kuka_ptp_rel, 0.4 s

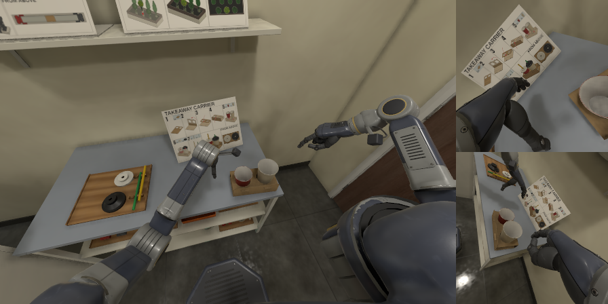R joints 90 71 -66 85 98 -89 -52, 409 -450 283, 0 0 -100, 72 69 0, 0, tips 33 78 95, 29 110 122, 6 40 64, -10 37 59, -22 37 55. L joints -16 37 -29 80 -5 -83 36, 536 -58 155, 0 1 -100, -99 13 0, 96, tips 17 21 117, 21 -115 119, 4 -115 121, -12 -116 117, -28 -110 98. Torso joints 661. Base. Camera 109 -21 720, 64 -16 -75, -24 -97 0

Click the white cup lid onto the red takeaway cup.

R: PTP_REL {A1 -0.04, A2 0.12, A3 0.09, A4 -0.07, A5 0.10, A6 -0.08, A7 0.03}
L: PTP_REL {A1 12.01, A2 -4.17, A3 1.55, A4 4.42, A5 2.24, A6 2.01, A7 -7.97}
SET_torso({t1 -1.0})
